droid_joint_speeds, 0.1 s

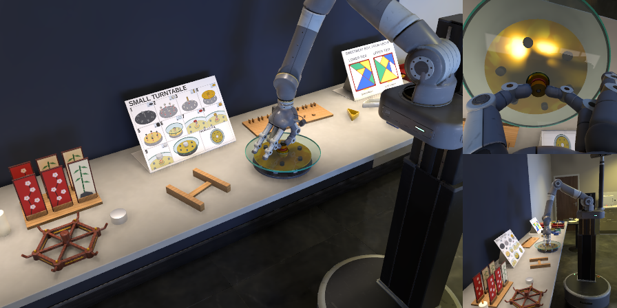R joints 74 53 11 112 -25 19 -64, 283 -429 80, 6 1 -100, 98 20 6, 23, tips 0 -26 157, 30 117 163, 0 19 159, -30 118 163. Torso joints 950. Base. Camera 1101 822 972, -36 -77 -53, -89 45 -4

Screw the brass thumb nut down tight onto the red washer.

[-0.39, -0.05, -0.40, 0.06, 0.95, -0.21, 1.44, 0.95, 0.000, 0.000, 0.000, 0.000, -0.019, 0.015, 0.000, 0.000, 0.000, 0.000, -0.018, 0.014, 0.000, 0.000, 0.000, 0.00]
